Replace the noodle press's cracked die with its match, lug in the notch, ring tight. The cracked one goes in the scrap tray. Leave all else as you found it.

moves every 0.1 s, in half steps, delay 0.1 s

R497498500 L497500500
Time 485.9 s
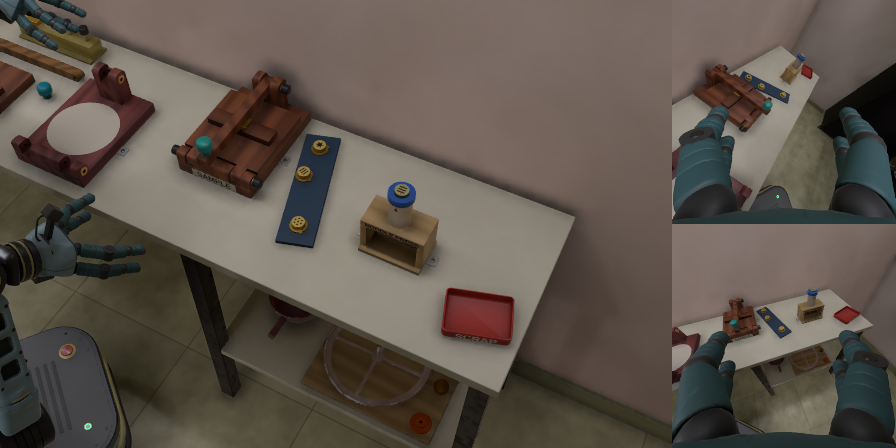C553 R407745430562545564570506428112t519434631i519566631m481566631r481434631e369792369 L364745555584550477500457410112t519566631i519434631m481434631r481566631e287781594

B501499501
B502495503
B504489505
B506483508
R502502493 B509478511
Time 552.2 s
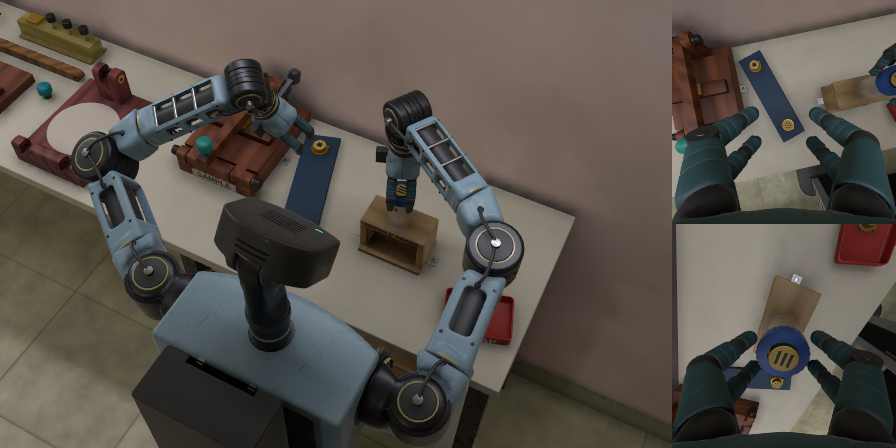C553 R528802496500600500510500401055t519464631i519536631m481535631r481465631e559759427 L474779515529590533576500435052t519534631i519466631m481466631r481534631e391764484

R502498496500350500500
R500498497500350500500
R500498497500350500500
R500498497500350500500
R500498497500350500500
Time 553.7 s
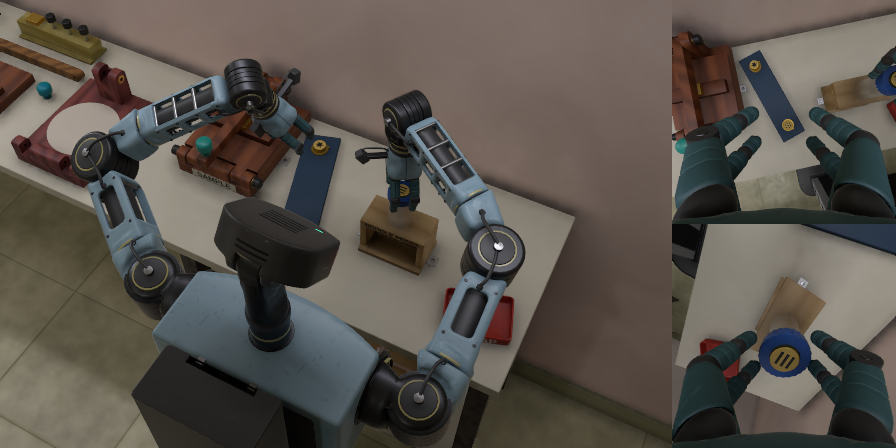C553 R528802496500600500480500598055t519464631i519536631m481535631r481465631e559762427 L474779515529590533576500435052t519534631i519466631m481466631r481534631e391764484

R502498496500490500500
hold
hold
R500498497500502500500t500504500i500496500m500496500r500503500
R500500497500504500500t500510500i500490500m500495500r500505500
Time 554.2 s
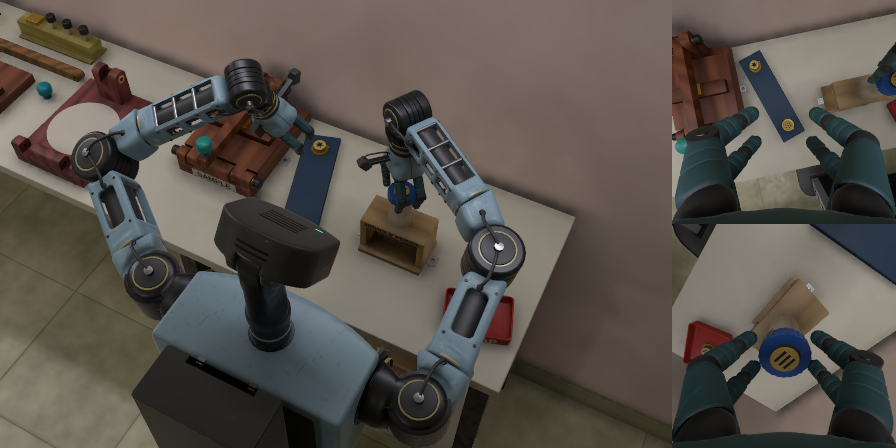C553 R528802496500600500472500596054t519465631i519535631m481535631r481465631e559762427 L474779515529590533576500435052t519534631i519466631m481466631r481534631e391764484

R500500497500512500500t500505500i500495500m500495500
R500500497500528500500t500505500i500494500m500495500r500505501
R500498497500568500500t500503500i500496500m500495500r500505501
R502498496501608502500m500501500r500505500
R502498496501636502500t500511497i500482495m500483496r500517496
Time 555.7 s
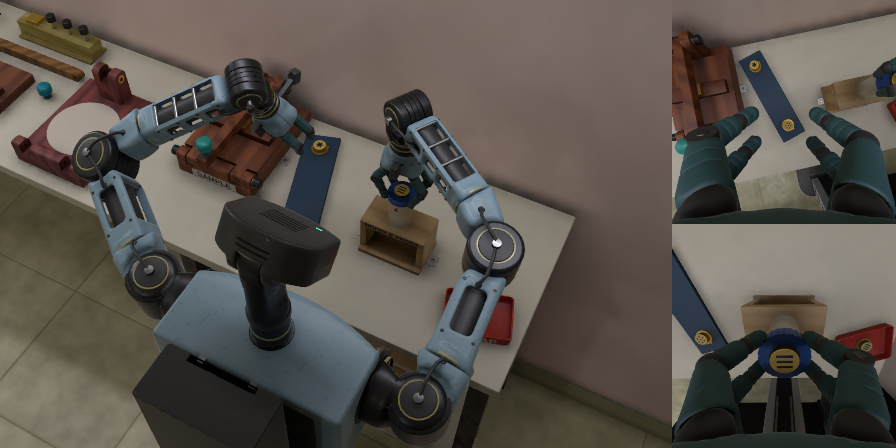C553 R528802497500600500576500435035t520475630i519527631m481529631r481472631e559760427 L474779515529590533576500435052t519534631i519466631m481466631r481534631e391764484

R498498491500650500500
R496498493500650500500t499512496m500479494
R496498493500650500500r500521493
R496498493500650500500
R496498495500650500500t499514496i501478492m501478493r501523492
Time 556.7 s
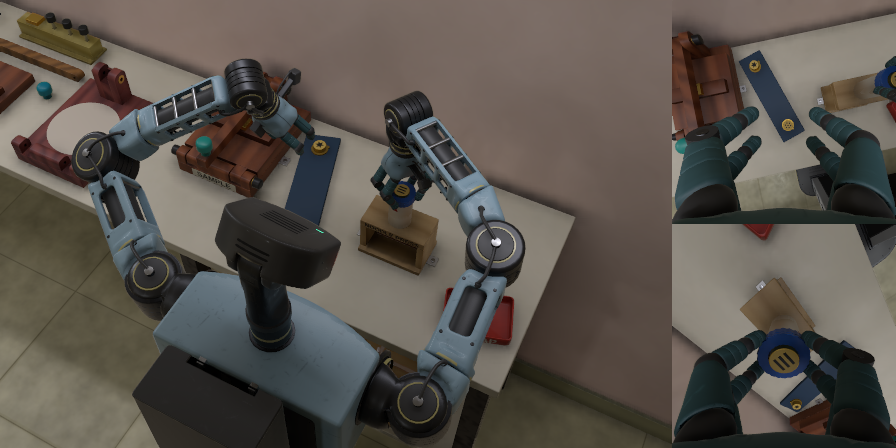C553 R528802496500600500402500480035t520474630i519526631m481528631r481471631e559757426 L474779515529590533576500435052t519534631i519466631m481466631r481534631e391764484

R497498497500650500500e493488501
R499498498500642500500
R500498497501626502500
R500498497501586502500
Ri501475491m501475492r501526491
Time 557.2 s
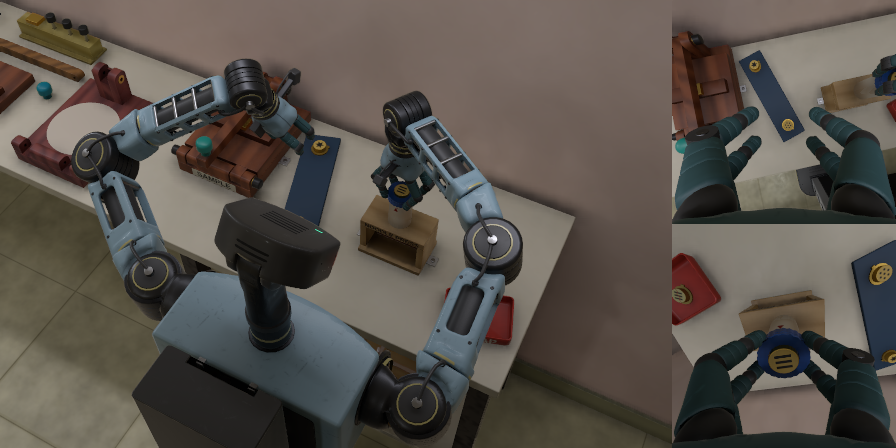C553 R528802496500600500428500570035t520475630i519526631m481528631r481472631e558755426 L474779515529590533576500435052t519534631i519466631m481466631r481534631e391764484

R500498497500514500500
Rt498510498i501483495m501483495r501518495
Ri501483495m501483495r501518495
Ri501483495m501482496r501519495
Rt500506499i501491498m501491498r501510498
R500498497500498500500t501501500i500499500m500499500r500501500
R500498497500492500500t501498500i500502500m500502500r500498500
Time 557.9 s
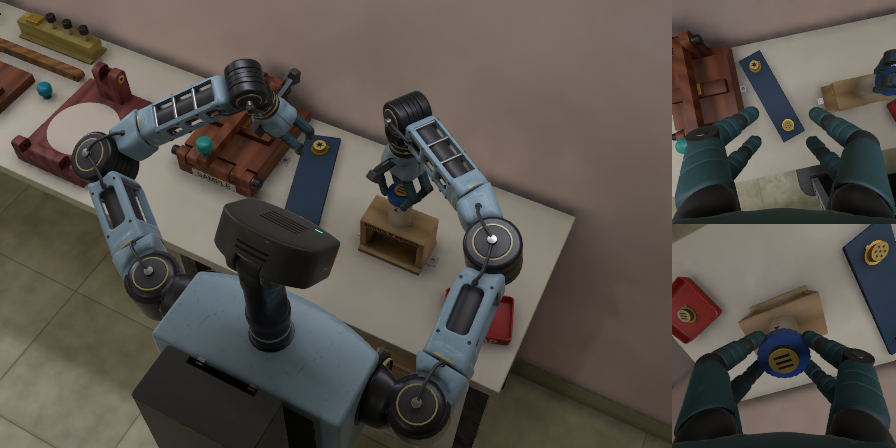C553 R528802496500600500433500574037t519473631i519527631m481529631r481470631e558755426 L474779515529590533576500435052t519534631i519466631m481466631r481534631e391764484

R500498497500484500500t500496500i500504500m500504500r500496500
R500498497500454500500t499493500i500508500m500507500r500494500
R502498496500412500500t499493500i500508500r500494500
R502500496500376500500t499496500i500505500m500503500r500498500
R502500496500358500500
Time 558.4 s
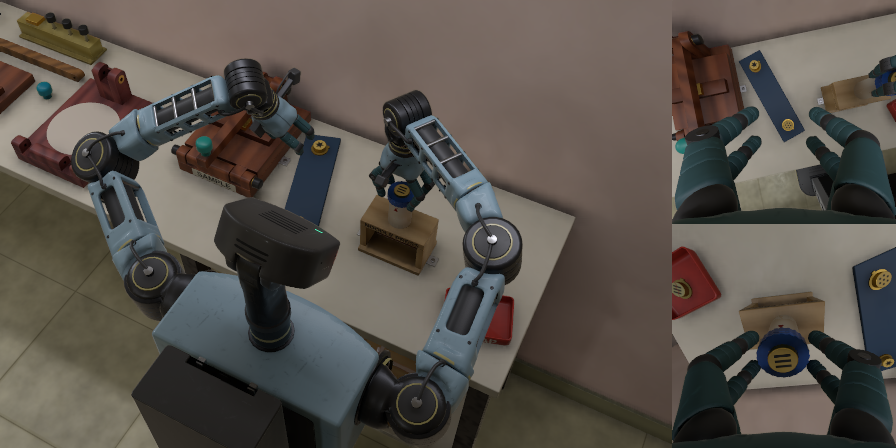C553 R528802496500600500408500538053t519465631i519535631m481535631r481464631e558756426 L474779515529590533576500435052t519534631i519466631m481466631r481534631e391764484

R500500497500352500500
R500500497500350500500
R500498497500350500500
R500498497500350500500
R502498496502350499500
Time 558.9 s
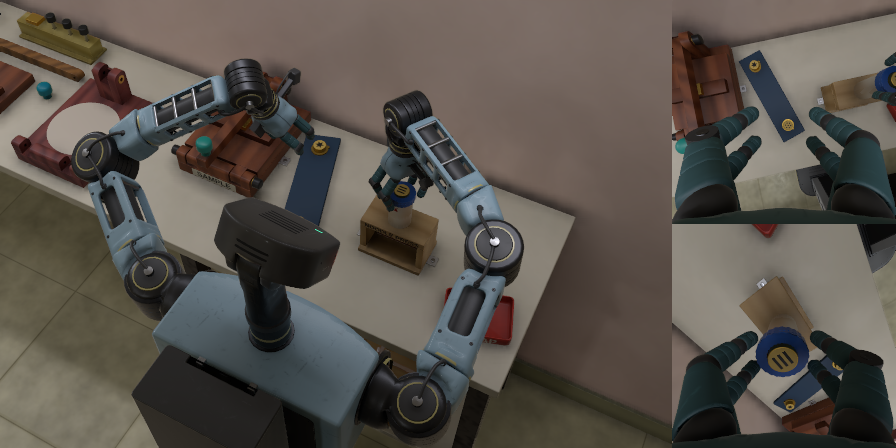C553 R528802496500600500424500435053t518465631i519535631m481535631r481464631e558758427 L474779515529590533576500435052t519534631i519466631m481466631r481534631e391764484

R500500497500348500500
R500500497500348500500
R500500497500350500500
R500498497502350499500
R502498496500350500500
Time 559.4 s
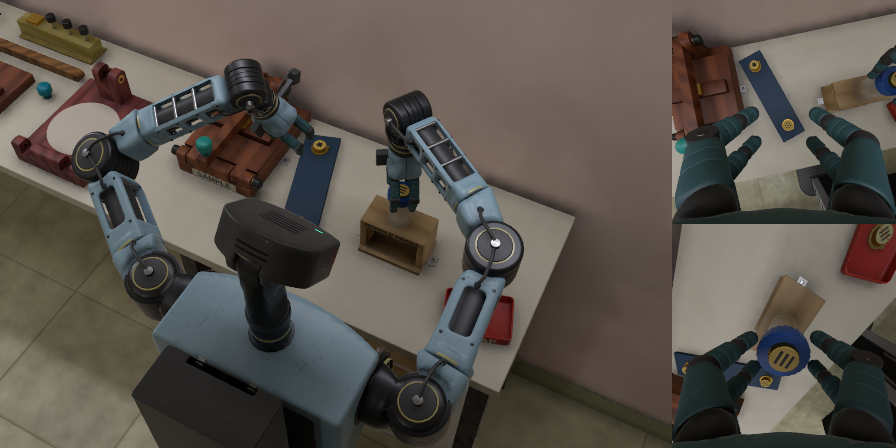C553 R528802496500600500526500403053t518465631i519535631m481535631r481465631e559759427 L474779515529590533576500435052t519534631i519466631m481466631r481534631e391764484

R502498496500350500500
R502500496500350500500
R500500497500350500500
R500498497500350500500
R500498497500350500500
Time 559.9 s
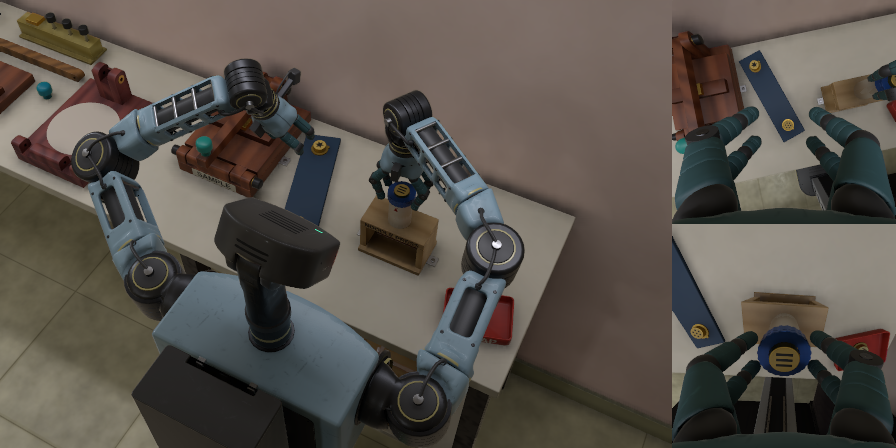C553 R528802496500600500598500481053t518465631i519535631m481535631r481465631e558760427 L474779515529590533576500435052t519534631i519466631m481466631r481534631e391764484

R500498497500350500500
R502500496500350500500
R502500496500350500500
R502498496500348500500
R500498497500348500500
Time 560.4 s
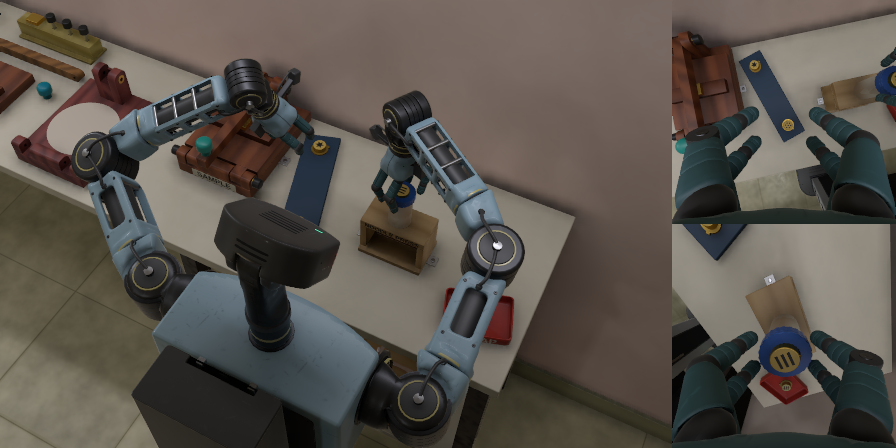C553 R528802496501600500560500580053t518465631i519535631m481535631r481465631e559761427 L474779515529590533576500435052t519534631i519466631m481466631r481534631e391764484

R500498497500354500500
R500500497500364500500
R500500497500394500500
R500500497500436500500
hold
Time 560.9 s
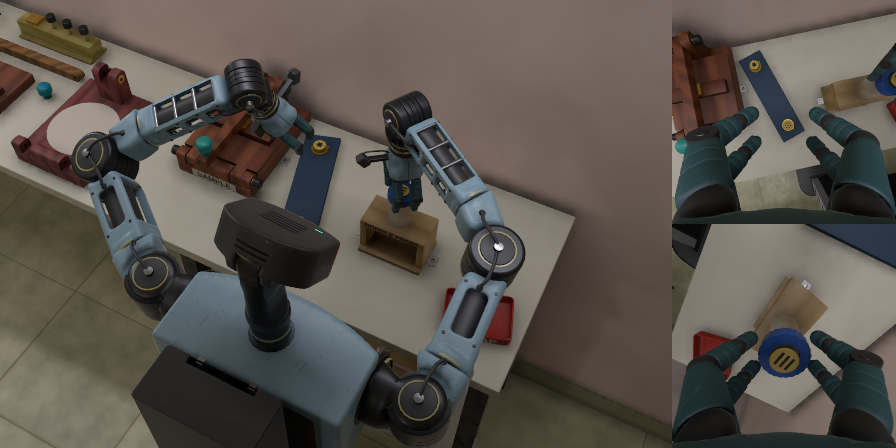C553 R528802496500600500475500597053t518465631i519535631m481535631r481465631e559762427 L474779515529590533576500435052t519534631i519466631m481466631r481534631e391764484

hold
hold
hold
R502498496t500505500i500495500m500495500r500505500
R502498496500504500500
R502498496500512500500t500505500i500495500m500495500r500505500
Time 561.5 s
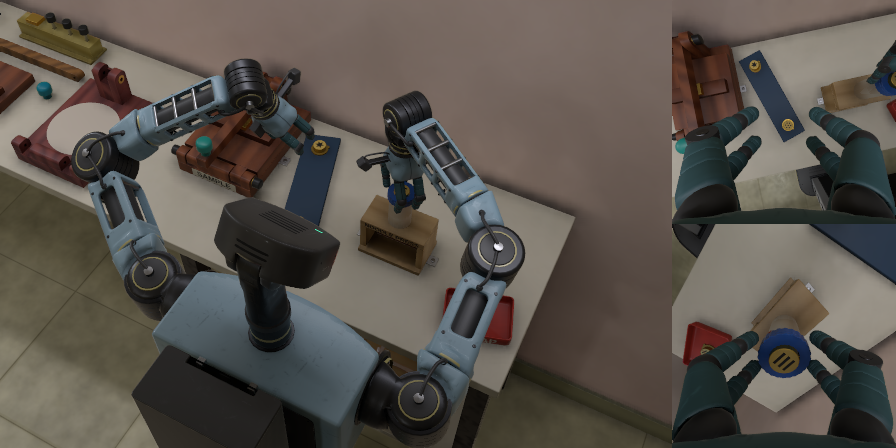C553 R528802496500600500473500596047t518469631i519532631m481532631r481467631e559762427 L474779515529590533576500435052t519534631i519466631m481466631r481534631e391764484

R500498497500528500500t500505500i500495500m500495500r500505500
R500500497500566500500i500495500m500500501r500505500
R500500497500608500500t500505499i500490498m500490498r500510498
R502500496500636500500t500517494i500472490m500471490r500528490
R502500496501646502500t500527489i500458479m500456479r500541480
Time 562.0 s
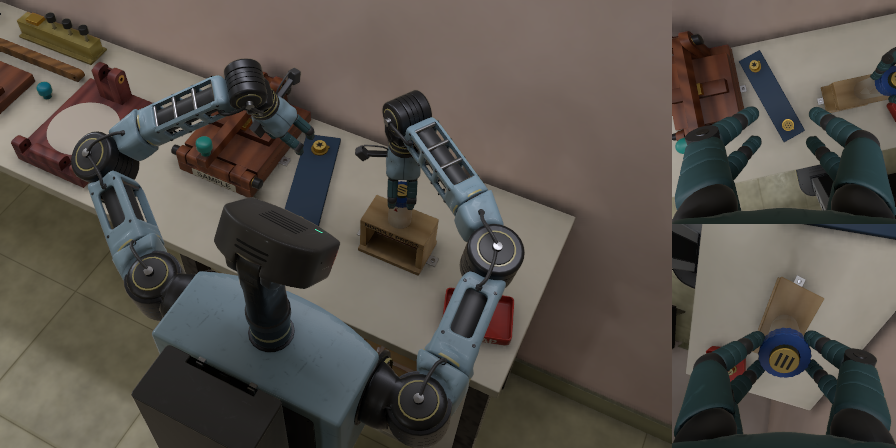C553 R528802496500600500526500596037t519474630i519528631m481529631r481473631e558762428 L474779515529590533576500435052t519534631i519466631m481466631r481534631e391764484

R502498496501650502500t500524491i500462482m500460482r500538482
R501498494501650502500t500520493i500466485m500465485r500534485
R501498494500652500500t499518494i500469487m500468487r500531487
R501498494500650500500t499516495i500471489m500470489r500529489
R501498494500650500500t499515496i500472490m500472490r500527490
